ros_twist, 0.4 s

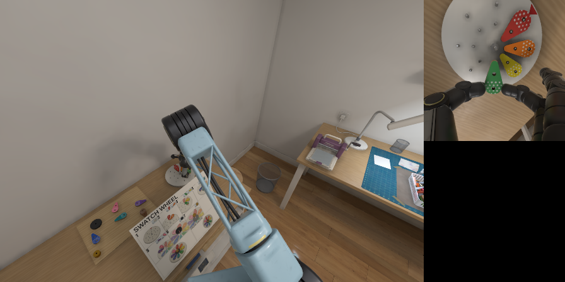R 821 197 861, 8 -3 -100, 91 -41 9, 27, tips 0 -28 158, 30 95 176, 0 23 160, -30 95 177. Base. Camera 24 188 1757, 77 -15 -63, -19 -98 0

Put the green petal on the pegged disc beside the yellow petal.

twist: {linear: {x: 0.003, y: -0.002, z: -0.041}, angular: {x: 0.00, y: 0.00, z: -0.02}}
gripper: {position: 0.012}
thumb: {thumb_x: 0.000, thumb_y: 0.000, thumb_z: 0.000}
index: {index_x: 0.000, index_y: 0.000, index_z: 0.000}
middle: {middle_x: 0.000, middle_y: 0.000, middle_z: 0.000}
ring: {ring_x: 0.000, ring_y: 0.000, ring_z: 0.000}
cmd_vel: {linear: {x: 0.000, y: 0.000}, angular: {z: 0.000}}
